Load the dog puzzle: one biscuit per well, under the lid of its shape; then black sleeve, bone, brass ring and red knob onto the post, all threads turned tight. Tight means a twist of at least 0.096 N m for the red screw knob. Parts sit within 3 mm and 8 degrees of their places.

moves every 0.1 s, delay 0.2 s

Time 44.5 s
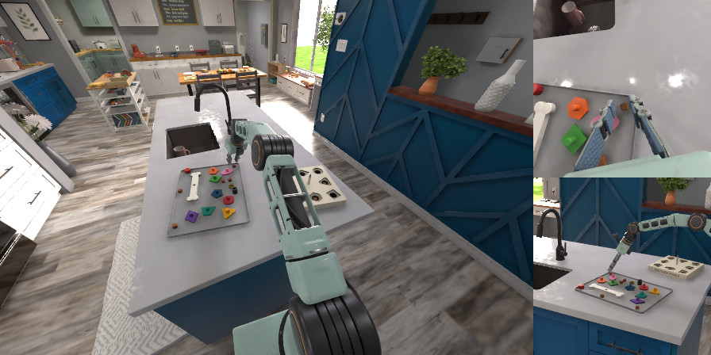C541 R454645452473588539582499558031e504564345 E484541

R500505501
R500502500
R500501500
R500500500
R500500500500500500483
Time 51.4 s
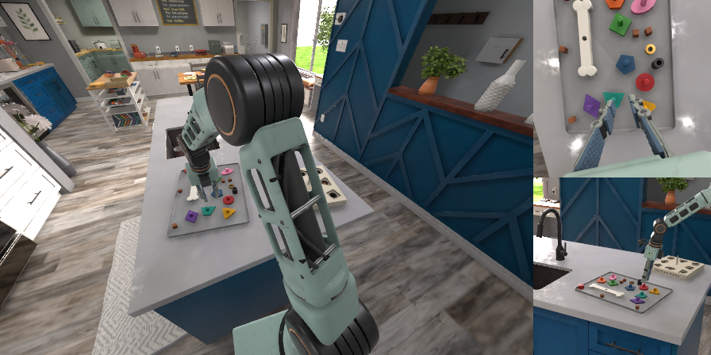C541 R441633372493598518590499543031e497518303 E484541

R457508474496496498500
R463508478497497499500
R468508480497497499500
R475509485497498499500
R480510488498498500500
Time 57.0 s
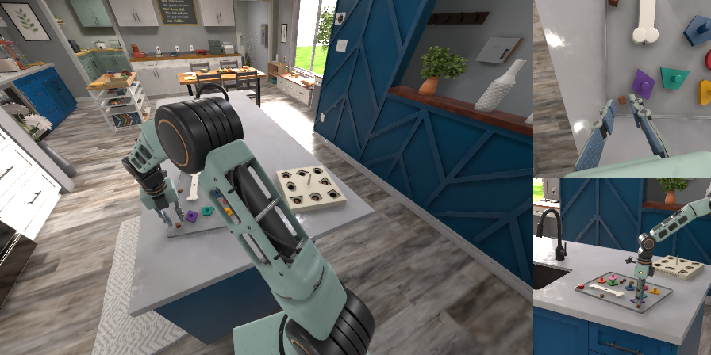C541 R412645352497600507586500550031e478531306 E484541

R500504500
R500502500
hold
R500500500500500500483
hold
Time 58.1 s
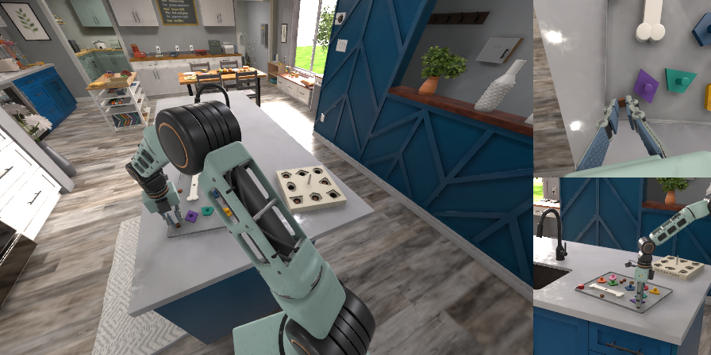C541 R411648352496600506585500553016e477532307 E484541

R515480504500501500500
R527480506500502500500
R538482508500503500500
R546484510499503500500
R550487512499503500500
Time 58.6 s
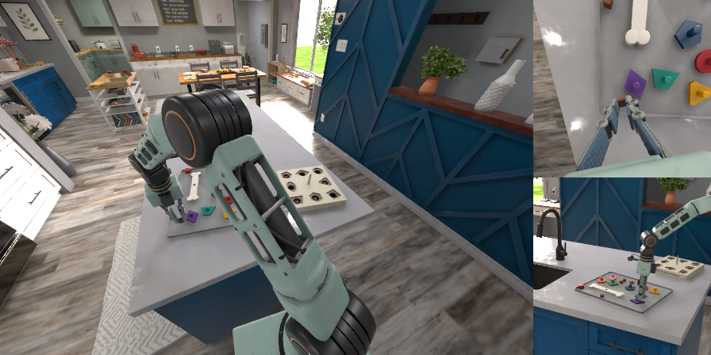C541 R420640354496600507586500551016e486524305 E484541

R551490512500503499500
R551492511500503499500
R551493511500503499500
R552494513500503500500
R551495512499503500500
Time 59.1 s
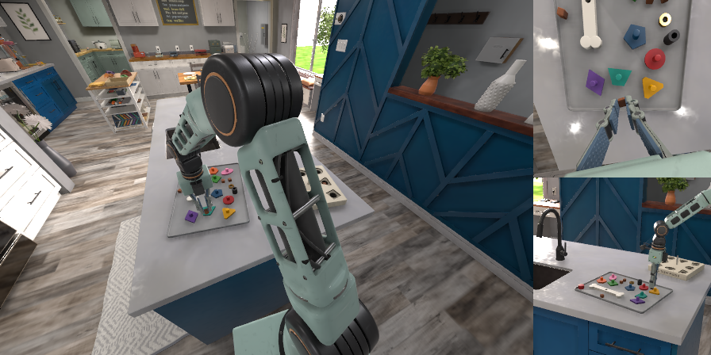C541 R444634360497600507589500547016e498517302 E484541

R551495511499503499500
R552496512500503499500
R551497512500503499500
R552497512500503499500
R552498512500503499500
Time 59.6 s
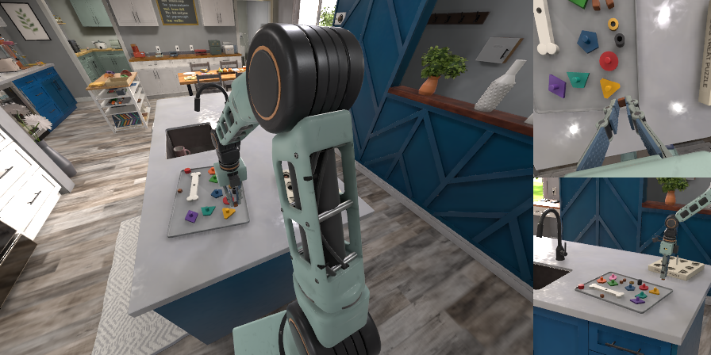C541 R472631366497600507591500542016e511512299 E484541

R552498512500503500500
R552499512500503500500
R552499512500503499500
R552500512500503499500
R552500512500503500500
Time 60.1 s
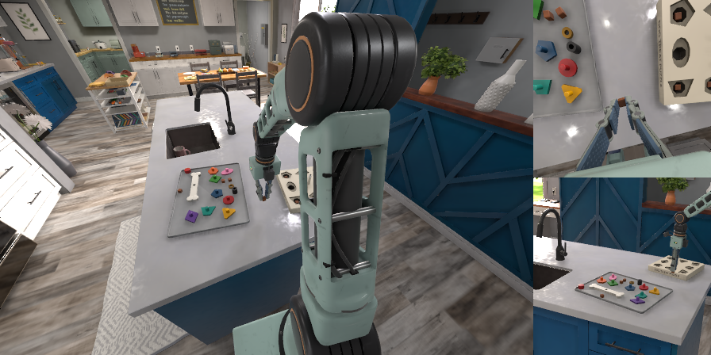C541 R501630373497600507593500536016e520510298 E484541

R552501512500504500500
R552501512500503499500
R551502512500503499500
R552502512501503499500
R552503512500503499500
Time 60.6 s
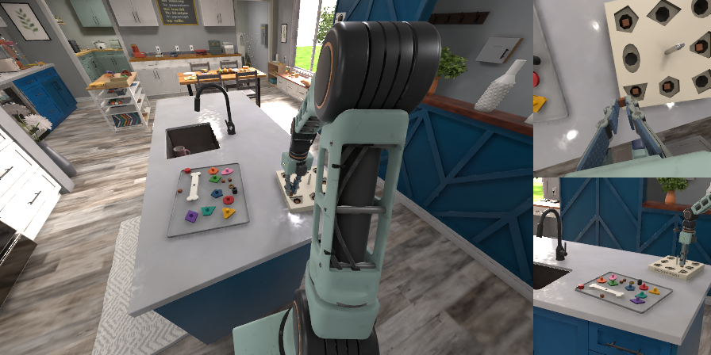C541 R532630380498600506595500531016e529512303 E484541

R551503512500503499500
R551504512500503499500
R548505511501503500500
R543506510501503500500
R536507508
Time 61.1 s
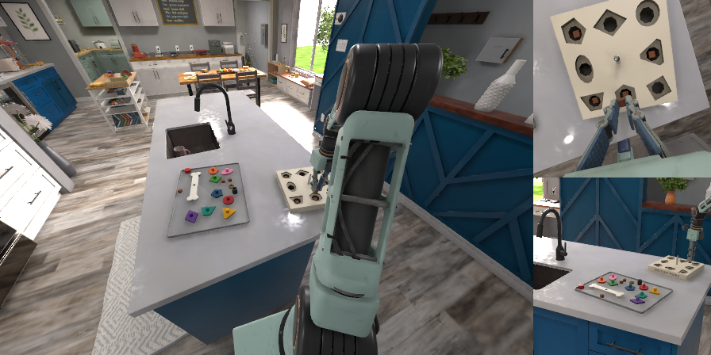C541 R557632386499600506597500525016e537517309 E484541

R529507507500501499500
R523508505500502499500
R515508503
R507507502
R503504501
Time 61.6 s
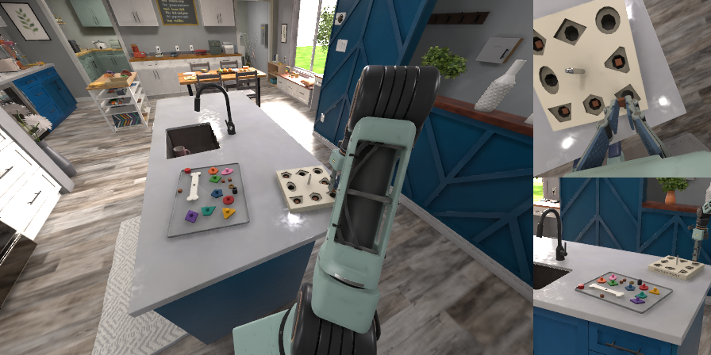C541 R576636391499600506598500522016e545523316 E484541

hold
R500500500
hold
hold
R500505500
R500511500
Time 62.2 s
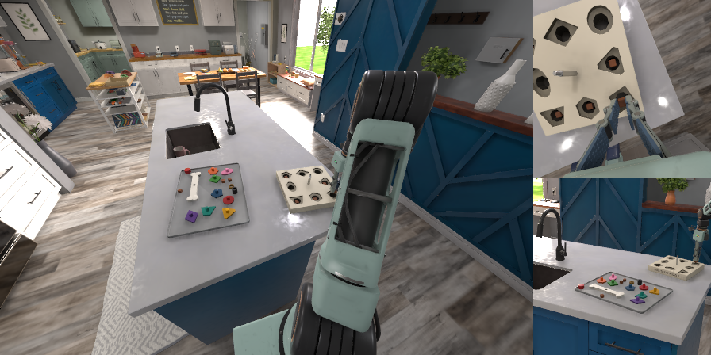C541 R578638391499600507598499521016e546524317 E484541

R500512500
R500509500
R500505500
R500504499500500500508
hold
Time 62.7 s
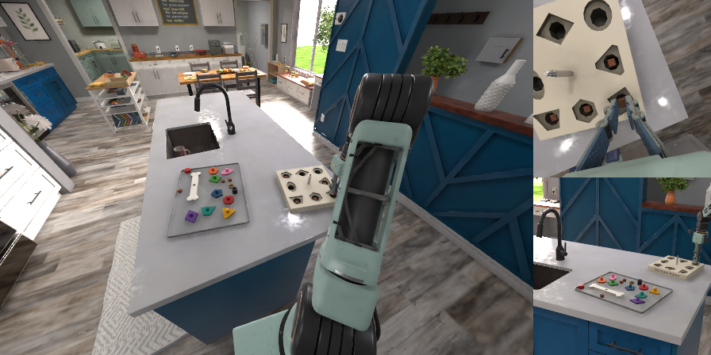C541 R578642391499600507598499521016e547526319 E484541

hold
hold
hold
hold
R498492501
R493485502500501500500
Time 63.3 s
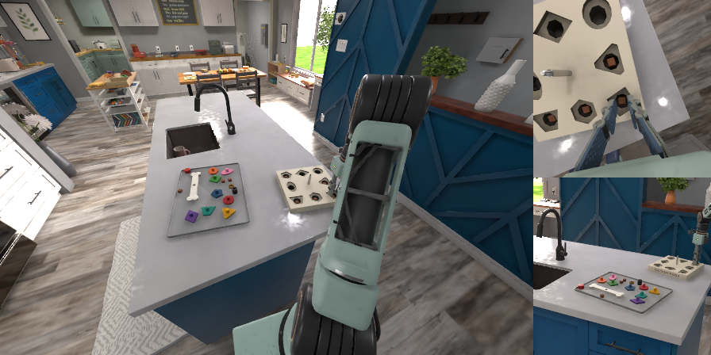C541 R578643391499600507598499521024e547526319 E484541

R482482505501505500500
R470484507501509500507
R458487510500511500500
R451490512500513500500
R448492514501513500500
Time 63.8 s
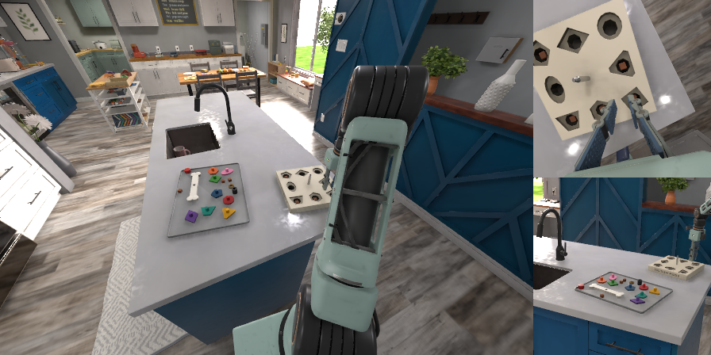C541 R566635394500600508600499510031e539522317 E484541

R447494513501513501500
R447496513501514501500
R447497514501514500500
R448498513501513500500
R447499513501513500500
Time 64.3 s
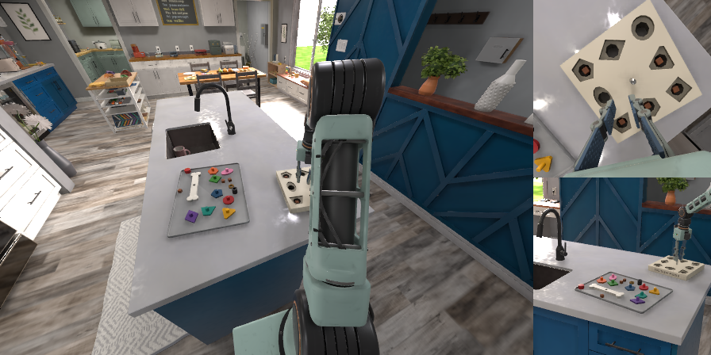C541 R537632401502600509599499484031e525521317 E484541

R447499513501513500500
R448501513501513500500
R447501513501514500500
R448502513501513500500
R447503514501513500500
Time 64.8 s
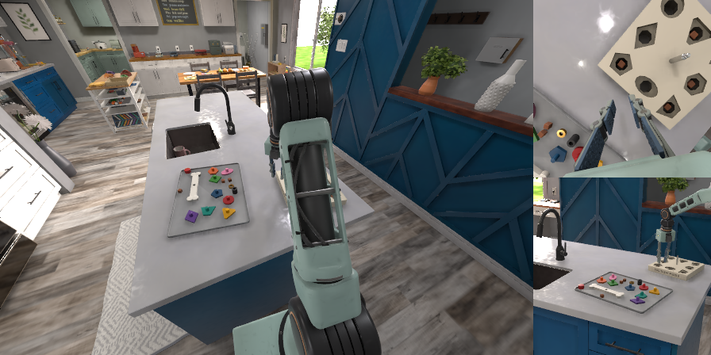C541 R511631407505599510593499463031e513525320 E484541

R448503513501513500500
R446504513501513500500
R448505513501513500500
R449507513501513500500
R450508513502513500500
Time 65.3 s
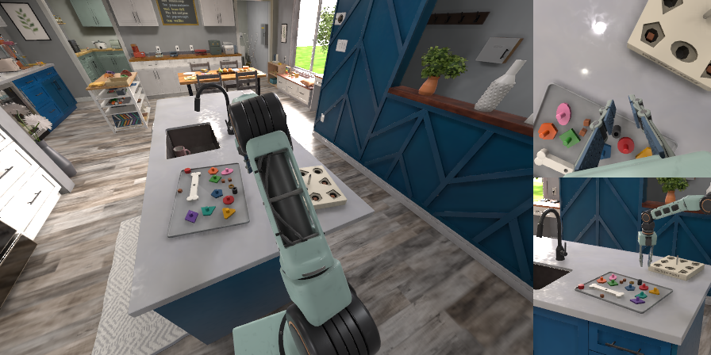C541 R479633415509599509579499439031e494538327 E484541

R455508512502513500500
R463508510501512500500
R471509508501509500500
R477510506501507500500
R485509504501504501500
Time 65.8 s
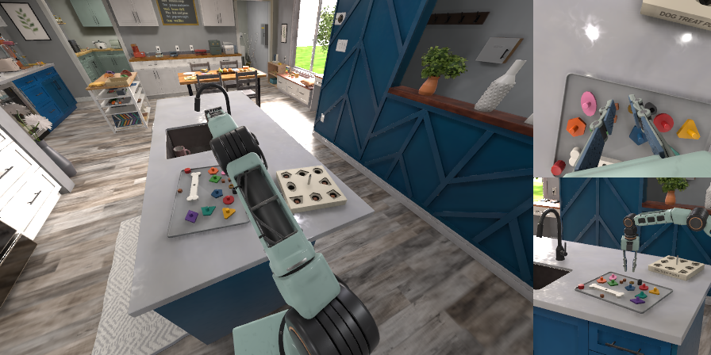C541 R458637420511599509564499423031e484555333 E484541

R492508502500502501500
R497505501
hold
hold
hold
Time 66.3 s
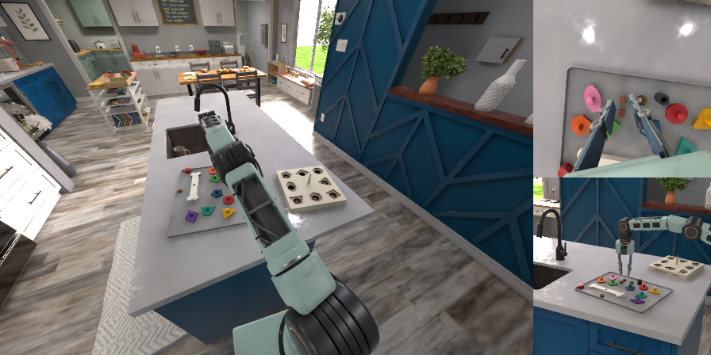C541 R453641422512599508560500420031e481566336 E484541

R500507501500501500500
R500513501500502500500
R500514500500502500500
R500511500
R500508500
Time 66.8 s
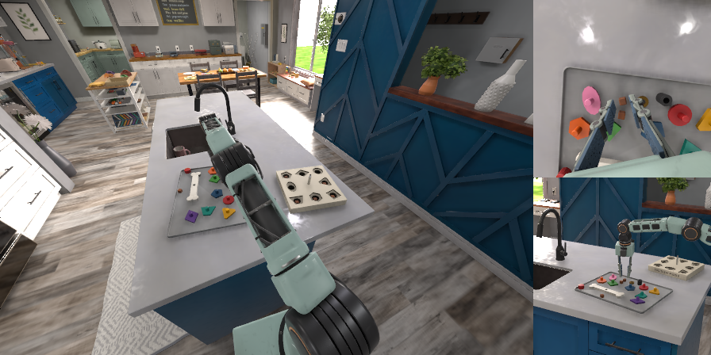C541 R453645422512599508558500418031e481567336 E484541

R500505500500501500500
R500502500
hold
R500500500500500500483
hold
hold
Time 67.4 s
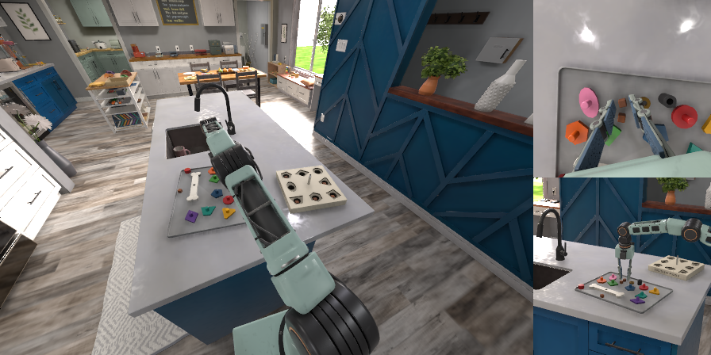C541 R453648422512599508557500418031e481568337 E484541

hold
hold
hold
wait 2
R501493500
R503484499500498500500
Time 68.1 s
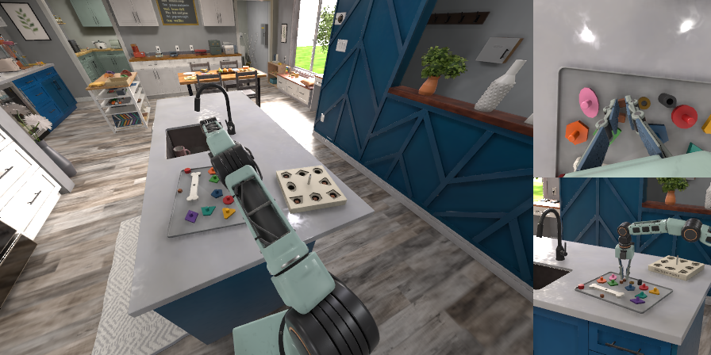C541 R453648422512599508557500418016e481568337 E484541

R511477497500494500500
R520475495500489500500
R531476493500485500500
R540479491500483500500
R545483489500482500500
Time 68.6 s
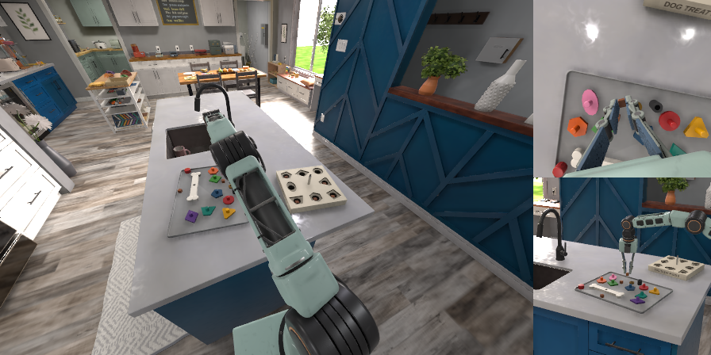C541 R459638420510599510566500425016e483558334 E484541

R547487488500482500500
R547491488500483499500
R548494488499483499500
R548496489499482499500
R549497489499482500500
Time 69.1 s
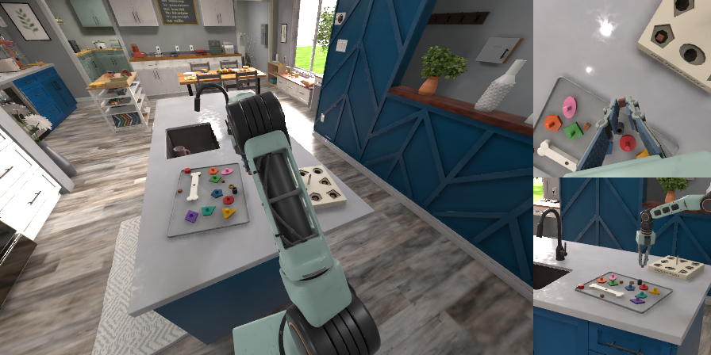C541 R486630414506599513589500454016e499532323 E484541

R548499488500483500500
R548501488500483499500
R547503489499482499500
R543505490499482500500
R540506491500482500500
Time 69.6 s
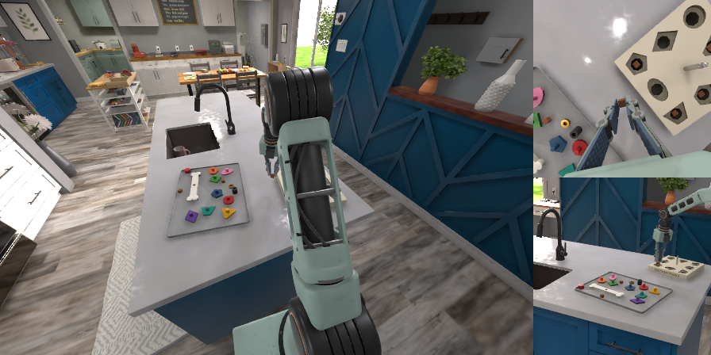C541 R512630408502599515599500486016e515523319 E484541

R533507492500483499500
R525509494499484499500
R519511496499487500500
R513510498500491500500
R507508499500495500500
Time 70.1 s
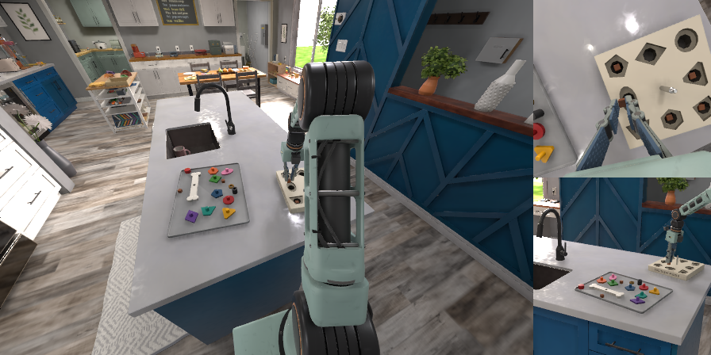C541 R529635404498599514599500517016e526522318 E484541

R501505499
R500502500
hold
hold
R500506500
R501512500
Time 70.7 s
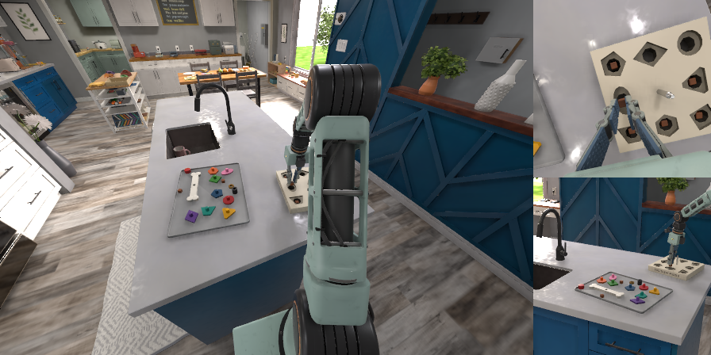C541 R531637404497599514598500521016e528522319 E484541

R501513500
R500510500
R500506500
R500503500500500499508
hold
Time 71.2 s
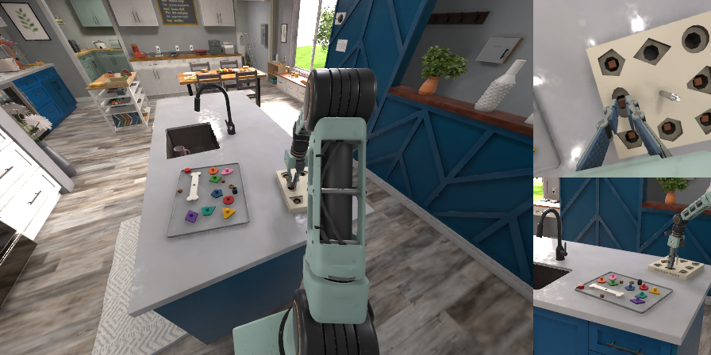C541 R531642404497599514598500521016e528524321 E484541

hold
R500500500
hold
hold
R498493500
R495485501
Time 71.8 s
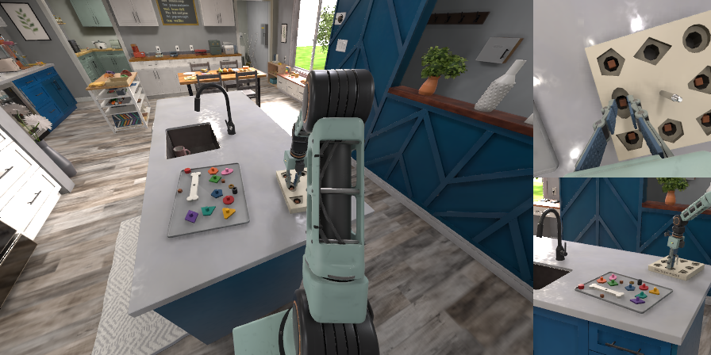C541 R531643404498599514598499521024e527524321 E484541

R485481503
R473482505501500501507
R461485507
R453488509501500500500
R450492509501500500500
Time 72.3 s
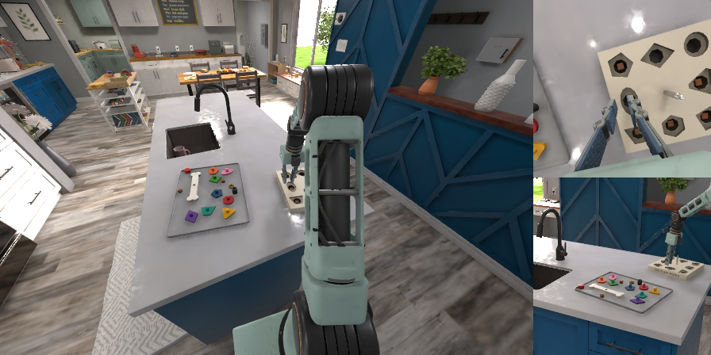C541 R524636405498599514598499521025e525522319 E484541

R449495510
R449497510501501501500
R448499510
R447501509502500500500
R448502510502500500500
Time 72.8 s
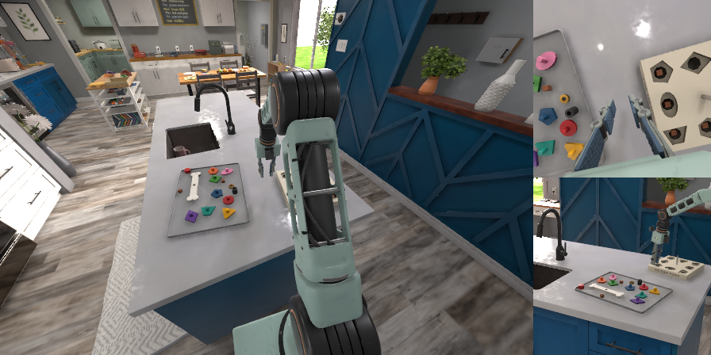C541 R495631410497599516598499520031e511526321 E484541

R448503510
R449505510501500501500
R450506509502500501500
R453507508502501501500
R458509508
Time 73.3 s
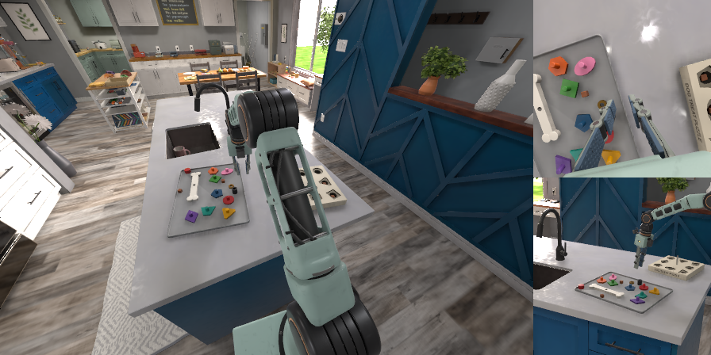C541 R467633415497598518598499520031e497536326 E484541

R464511507501500501500
R472511506502500501500
R480511504
R488510502
R494508501
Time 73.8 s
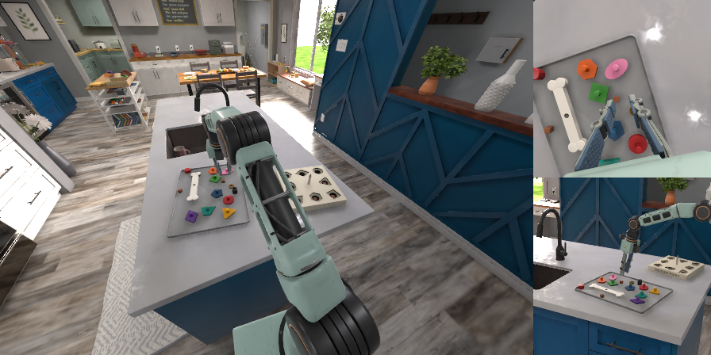C541 R447638419497598520598499518031e487547329 E484541

R498504501
hold
hold
R500507500
R500514500
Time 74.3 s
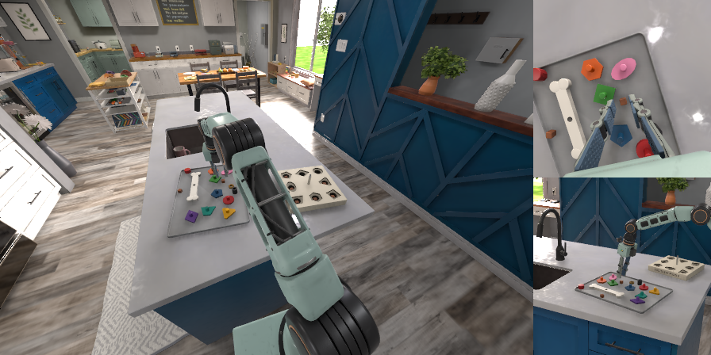C541 R444641419497598521598500519031e486548330 E484541

R500515500
R500511500
R500508500
R500506500
hold
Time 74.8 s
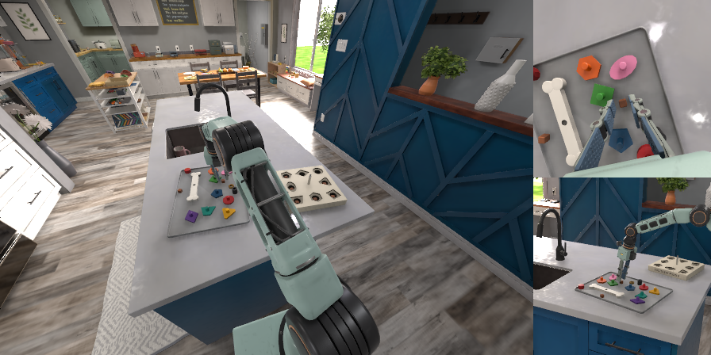C541 R444647419496598521598500519031e486551331 E484541

hold
R500500500500500500483
hold
hold
hold
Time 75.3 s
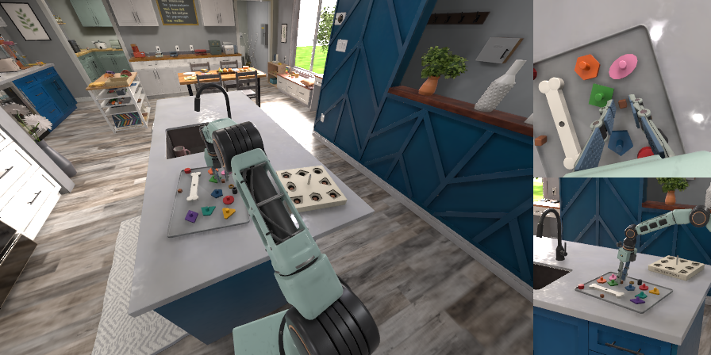C541 R444648419496598521598500519030e485551331 E484541

hold
hold
R502492500
R505483500
R515478502
R526477503
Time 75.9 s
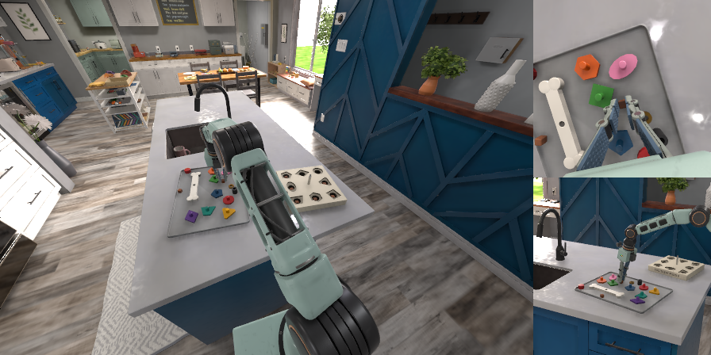C541 R445647419496598521598500519016e486550331 E484541

R538479505500499500500
R546482505
R550487505
R552489506
R553491506
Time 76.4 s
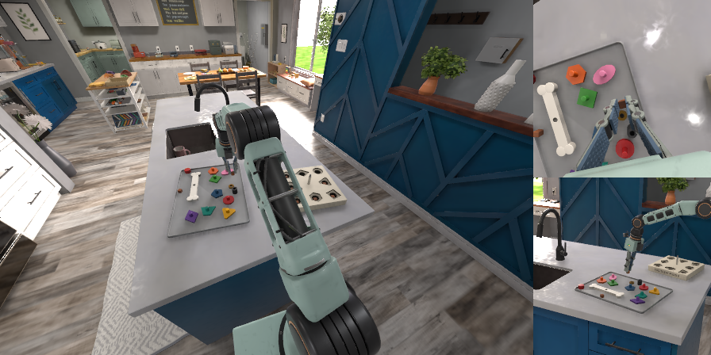C541 R463635422496598521598500520016e498538329 E484541

R554492506
R553495506
R554496506
R554497507
R554497506
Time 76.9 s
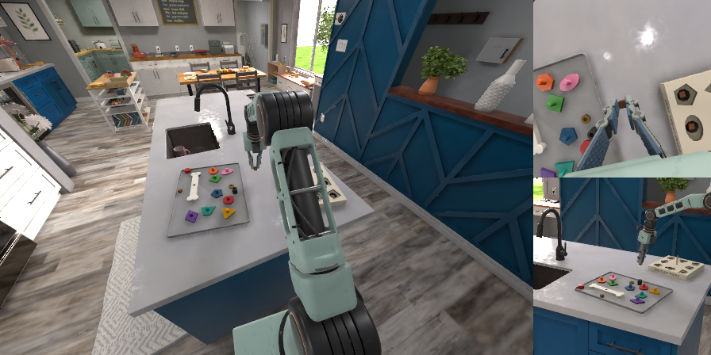C541 R489631425496598521598500520016e510534329 E484541

R553498506
R554499506500500499500
R553500506
R553501506
R554502506500499500500
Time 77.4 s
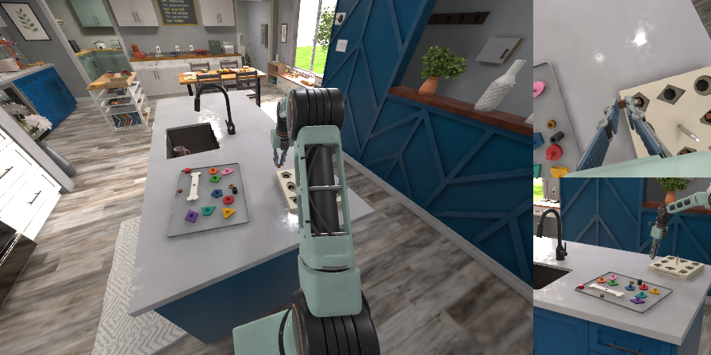C541 R519630428496598521598500520016e523533330 E484541

R552503506
R553504506
R549505506
R545507506
R538508505
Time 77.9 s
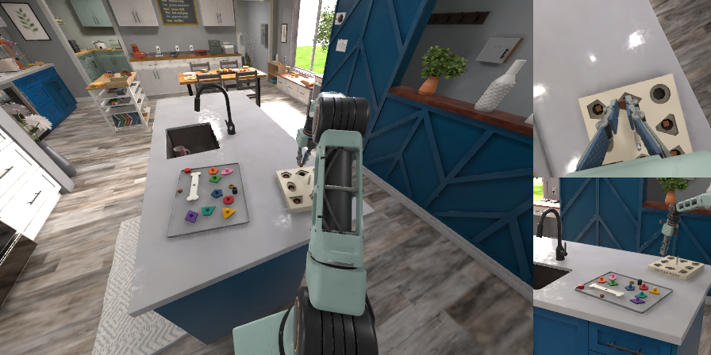C541 R551631432496598521598500521016e540540334 E484541

R530508503
R523508503
R514509502
R507508501500500499500
R503505500
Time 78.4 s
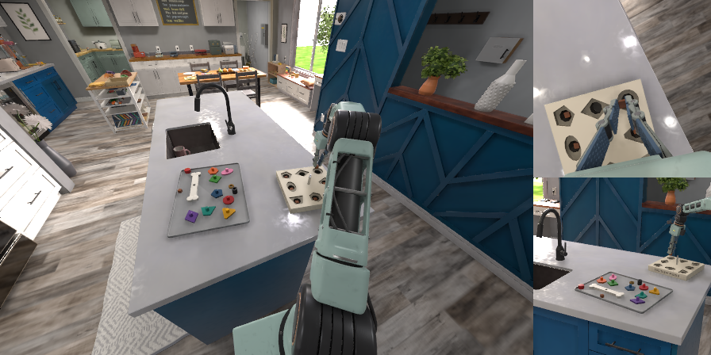C541 R567635434496598521598500521016e547546337 E484541

hold
R500500500
hold
hold
R500505500
R500511500
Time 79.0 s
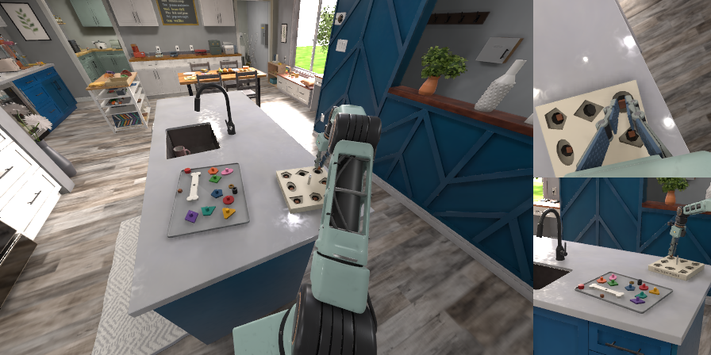C541 R569637434497598521598499521016e548547338 E484541

R500512500
R500509501
R500506500
R500504500500500500508
hold
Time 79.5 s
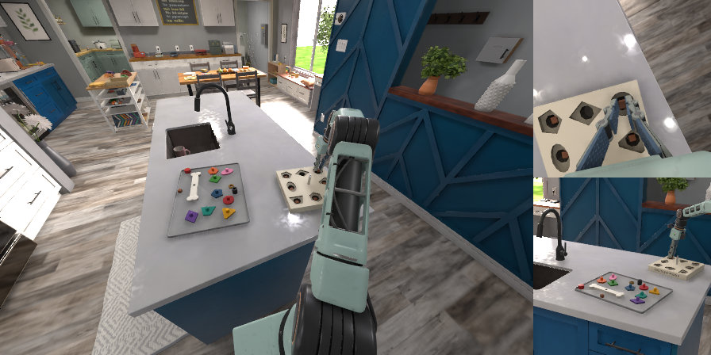C541 R569642434497598521598499521016e548549339 E484541

hold
hold
hold
hold
R497493499
R492486499500499500500
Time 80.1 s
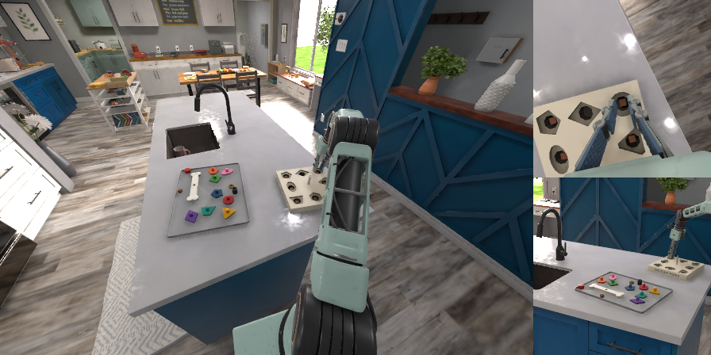C541 R569643434497598521598499521024e548549339 E484541

R481483496501496501500
R469486494501493501507
R458488492501491500500
R450490491501490500500
R448492490502489501500
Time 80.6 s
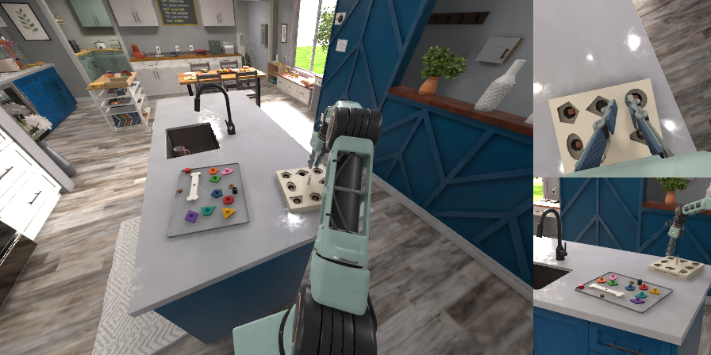C541 R559636432494597522596500528026e545543336 E484541

R447494490502489501500
R448496489501489501500
R447497490501489501500
R447497490501489501500
R447497490501490501500
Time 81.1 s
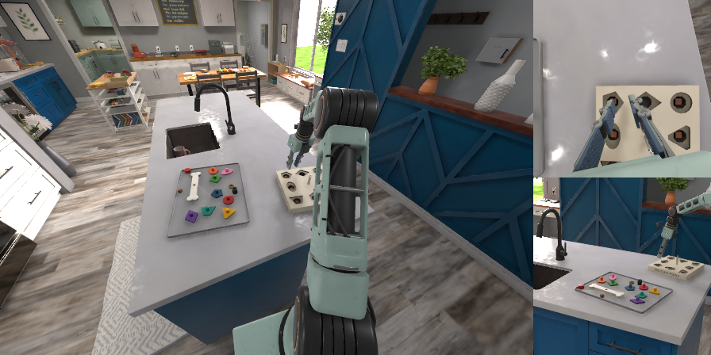C541 R531632427489597523588499547031e536533329 E484541

R448498490501490502500
R446499490501489502500
R447499490501489501500
R447499490501489501500
R447500490501489502500
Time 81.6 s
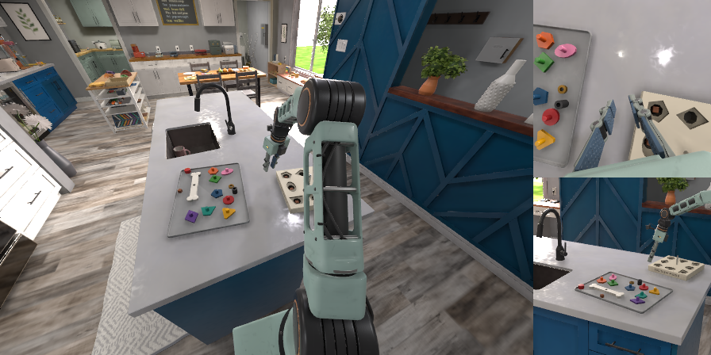C541 R499631421482596522576499565031e525528326 E484541

R447501490502490502500
R446502490502490502500
R447501490501489502500
R447501491501489502500
R447502490501489502500
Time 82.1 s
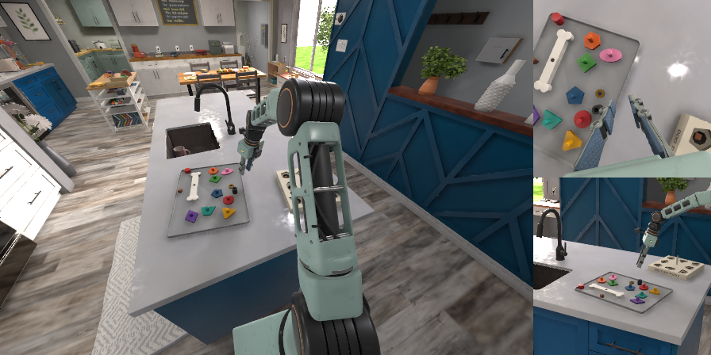C541 R472631415476595521563499578031e519529326 E484541

R446502490501489502500
R447503490501489502500
R447503490501489502500
R447503491501490502500
R447504491501490502500
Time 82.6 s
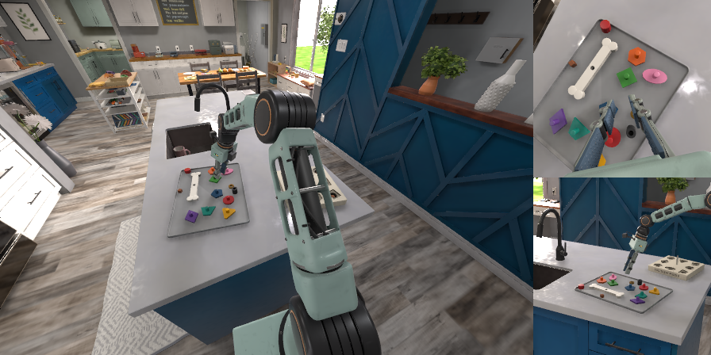C541 R440633409468593516544499590031e506535329 E484541

R447506491501489502500
R447506491501489502500
R451507491501490502500
R455507492501492502500
R462507493501493502500
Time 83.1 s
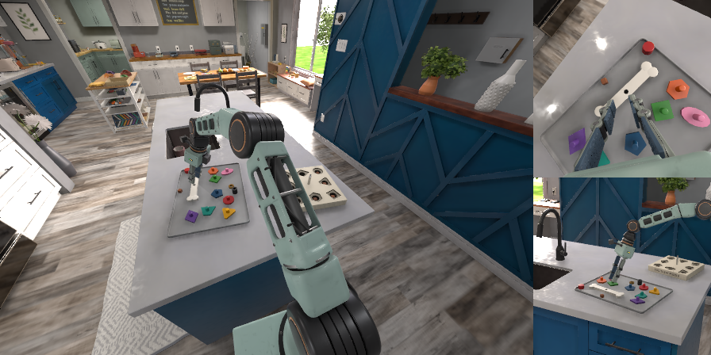C541 R414635405464592511527499596031e495544332 E484541

R469508494500494502500
R477508496500496501500
R485508498501497501500
R491507499
R497504500
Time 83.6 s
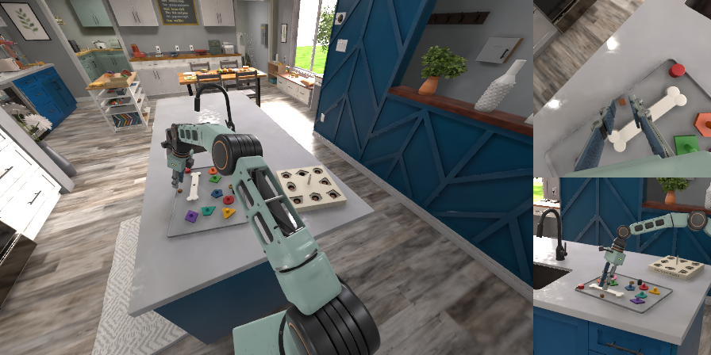C541 R397640401461592507516499599031e484557334 E484541

hold
hold
R500500500
hold
R500504500
R500510500499499500500
